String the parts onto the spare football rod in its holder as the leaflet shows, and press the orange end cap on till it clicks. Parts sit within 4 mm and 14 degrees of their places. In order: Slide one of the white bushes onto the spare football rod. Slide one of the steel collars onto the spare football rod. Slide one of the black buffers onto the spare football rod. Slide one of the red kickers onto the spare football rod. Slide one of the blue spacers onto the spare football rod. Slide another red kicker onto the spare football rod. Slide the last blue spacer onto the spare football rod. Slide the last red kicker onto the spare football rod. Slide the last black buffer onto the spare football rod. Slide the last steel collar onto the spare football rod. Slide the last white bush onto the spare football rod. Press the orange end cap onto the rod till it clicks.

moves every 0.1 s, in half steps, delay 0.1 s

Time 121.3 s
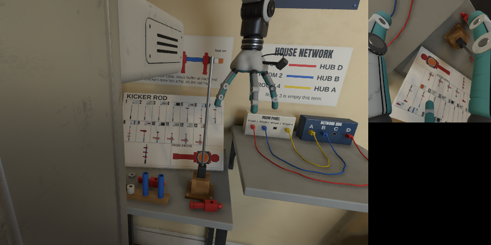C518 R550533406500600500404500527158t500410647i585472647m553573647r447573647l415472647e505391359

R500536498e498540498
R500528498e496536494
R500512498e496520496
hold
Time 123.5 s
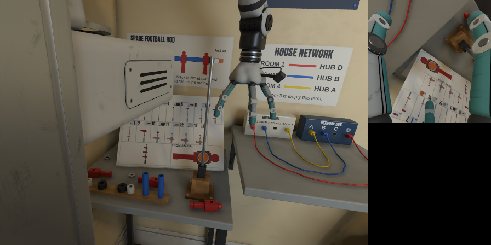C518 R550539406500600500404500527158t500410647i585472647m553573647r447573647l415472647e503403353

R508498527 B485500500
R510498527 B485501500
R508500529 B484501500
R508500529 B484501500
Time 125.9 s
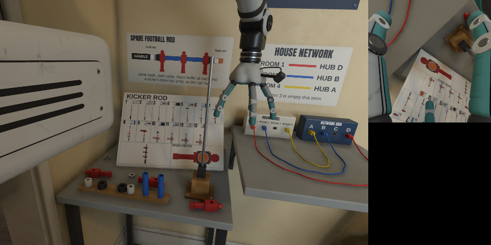C518 R550539406500600500404500527158t500410647i585472647m553573647r447573647l415472647e499420337

hold
hold
R496498502
R485498515t500504500i496501500m498497500r502497500l504501500
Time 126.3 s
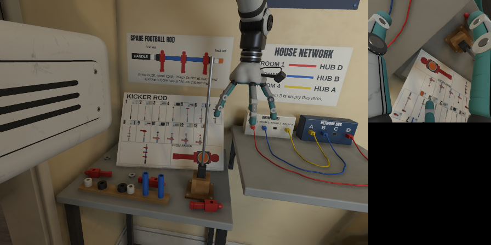C518 R550539406500600500404500527158t500410647i585472647m553573647r447573647l415472647e498421337

R473496534t500507500i493502500m496494500r504494500l507502500
R452496556t500510500i491503500m494492500r506492500l509503500
R433498571500502500500t500510500i490503500m494491500r506491500l510503500
R421500572500504500500t500509500i490504500m494491500r506491500l510504500
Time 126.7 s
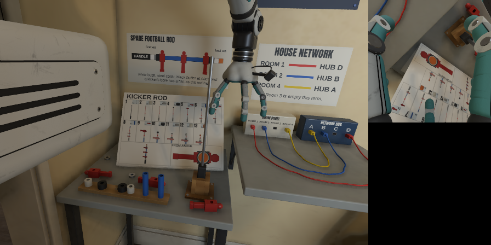C518 R542539416500600500404500528146t500419647i577475647m548566647r452566647l423475647e494424343

R415504565500506500500t500507500i490504500m494491500r506491500l510504500
R408508549502508500500t500505500i490504500m493491500r507491500l510504500
R400514532502510500500t500505500i490503500m493491500r507491500l510503500
R397518512502512500500t500506500i489503500m493491500r507491500l511503500
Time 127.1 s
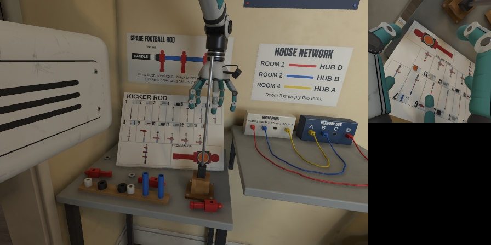C518 R522541429500600500406500533123t500428647i565479647m540555647r460555647l435479647e485426349

R395522492500514500500t500507500i489503500m493491500r507491500l511503500
R400526476500516502500t500508500i489503500m493491500r507491500l511503500
R405528461500518502500t500509500i489504500m493491500r507491500l511504500
R410530449500518500500t500509500i489504500m493490500r507490500l511504500
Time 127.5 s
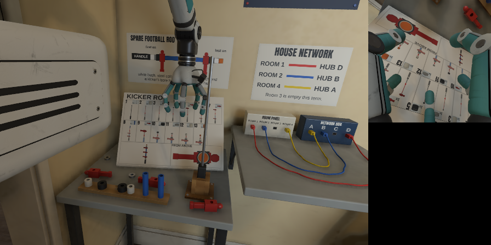C518 R499546427500600500410500544100t500436647i553483647m532545647r468545647l447483647e475421349

R413528443500518500500t500509500i489504500m493490500r507490500l511504500
R415530441500518502500t500509500i489504500m493490500r507490500l511504500
R417532438500516502500t500510500i488504500m493490500r507490500l512504500
R415532441500516500500t500510500i488504500m493490500r507490500l512504500
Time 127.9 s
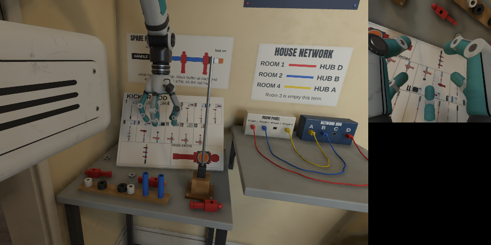C518 R479554415500600500417500556074t500447647i541487647m524534647r476534647l459487647e466415347

R413530443500516500500t500511500i488504500m493490500r507490500l512504500
R413532445500514502500t500511499i488503499m493491499r507491499l512504499
R414534447500512502500t500512499i494502499m496495499r504495499l506502499
R412534451500510502500t500512500i495501500m497496500r503496500l505501500
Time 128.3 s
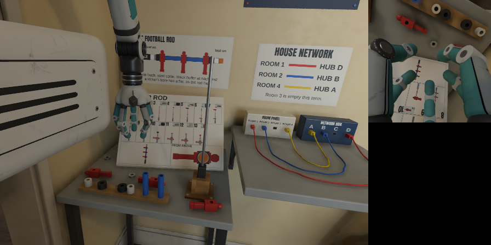C518 R459561403500600500424500565048t500460647i527491647m516523647r483523647l473492647e456413346

R408534453500508502500t500512500i498501500m499498500r501498500
R408534459500506500500t500501500i495502499m497496499r503496499l505501499
R413534465500504500500t500510495i483505492m490486492r510486492l517505492
R432526473500502502500t500502500i499500500m500500499r500500499l500500499
